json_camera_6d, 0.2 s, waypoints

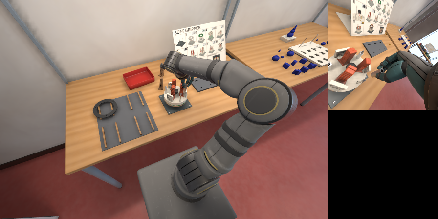R 110 -122 690, 0 59 81, 77 -52 38, 8, tips 13 29 105, 20 49 105, 6 49 105. Base. Camera 662, 0 -59 -80
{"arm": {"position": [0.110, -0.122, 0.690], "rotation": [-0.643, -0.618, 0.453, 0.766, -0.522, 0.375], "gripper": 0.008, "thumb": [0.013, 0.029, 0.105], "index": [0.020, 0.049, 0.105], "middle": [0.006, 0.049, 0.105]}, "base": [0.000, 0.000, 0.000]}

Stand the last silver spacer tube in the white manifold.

{"arm": {"position": [0.090, -0.115, 0.689], "rotation": [-0.620, -0.631, 0.467, 0.785, -0.501, 0.365], "gripper": 0.000, "thumb": [0.014, 0.039, 0.101], "index": [0.019, 0.044, 0.104], "middle": [0.005, 0.044, 0.103]}, "base": [0.000, 0.001, 0.000]}
